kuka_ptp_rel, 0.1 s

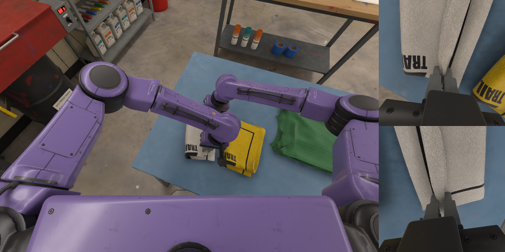R joints 76 37 80 94 -77 -73 -96, 496 -87 885, 2 21 -98, 9 97 21, 12. L joints 91 -6 63 93 -64 -89 120, 340 -70 888, 2 20 -98, -9 -98 -20, 9. Torso joints 840. Base. Head 0 63. Camera 113 0 1535, 45 0 -89, 0 -100 0

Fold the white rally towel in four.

R: PTP_REL {A1 -0.05, A2 0.02, A3 -0.05, A4 -0.17, A5 -0.01, A6 0.11, A7 -0.22}
R: GRIP(5.8)
L: PTP_REL {A1 0.00, A2 -0.04, A3 -0.07, A4 -0.05, A5 -0.03, A6 0.10, A7 -0.05}
L: GRIP(4.6)
